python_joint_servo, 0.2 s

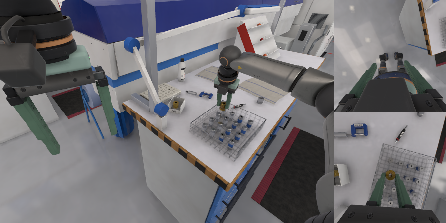R joints 99 65 -97 77 -102 88 76, 503 -508 103, 12 -26 -96, -90 -44 0, 26. L joints 128 11 -89 87 127 -99 80, 348 -5 297, 0 0 -100, 0 -100 0, 80. Torso joints 362. Camera 117 -40 494, 70 -37 -61, -46 -89 0
right.servo_j([1.734, 1.128, -1.692, 1.340, -1.788, 1.544, 1.321])
right.gripper.move(0.026)
left.servo_j([2.229, 0.187, -1.550, 1.514, 2.214, -1.734, 1.391])
left.gripper.move(0.080)
torso.move(0.362)

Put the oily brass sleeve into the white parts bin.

right.servo_j([1.739, 0.977, -1.716, 1.224, -1.753, 1.487, 1.198])
right.gripper.move(0.000)
left.servo_j([2.231, 0.187, -1.548, 1.510, 2.217, -1.738, 1.390])
torso.move(0.360)
